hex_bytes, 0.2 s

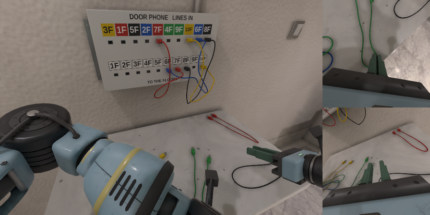R 294 335 293, -42 45 79, 91 18 38, 20. L 119 424 150, 29 87 41, 83 -1 -56, 3. Base. Head 2 31. Camera 1207, 0 51 86, 100 0 0

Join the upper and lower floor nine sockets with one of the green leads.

800800800800800800D1777C7F788B7FC7CE80BFF7800800800800800
